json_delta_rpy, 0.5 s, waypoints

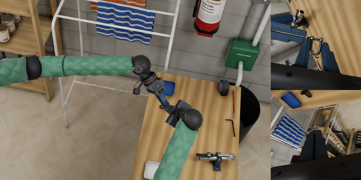R 914 -115 195, 14 70 -70, -83 -31 -47, 2. L 923 -77 186, 20 -71 -67, 14 70 -70, 23. Camera 183 -776 1619, 38 47 -80, 83 -56 6

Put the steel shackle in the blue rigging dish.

{"right": {"position": {"x": 0.1, "y": -0.5, "z": -0.3}, "rotation": {"roll": 0.5, "pitch": 1.8, "yaw": -2.0}, "grip": 0.00}, "left": {"position": {"x": -0.3, "y": 0.4, "z": 0.4}, "rotation": {"roll": 0.0, "pitch": -0.1, "yaw": 0.1}, "grip": 0.00}}
